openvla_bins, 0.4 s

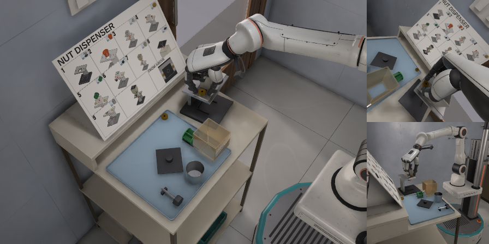R 62 -105 1286, 2 57 82, -97 -19 16, 13, tips 21 42 177, 23 89 178, 9 63 99, -14 58 88, -31 58 80. Camera 1138, 0 -59 -81

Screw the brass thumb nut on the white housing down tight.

128 128 128 128 128 128 1 114 137 128 140 121 128 128 128 128 128 128 128 128 128 128
